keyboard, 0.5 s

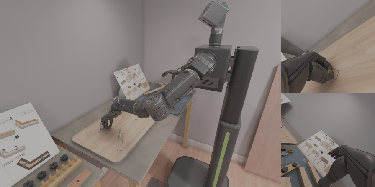R 234 416 1302, -50 86 12, -83 -52 20, 81, tips 13 -10 103, 18 89 104, 3 90 105, -11 90 102, -24 88 86. L -215 574 807, -1 100 0, 97 1 -23, 6, tips 12 -31 105, 20 -51 106, 5 -48 105, -9 -36 47, -18 -35 43. Base. Camera 605, 0 39 92, 100 1 0

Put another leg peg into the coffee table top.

L> z13 thumb 0 7 0 index 0 -3 0 middle 0 -6 1 ring 0 2 6 little 0 2 4
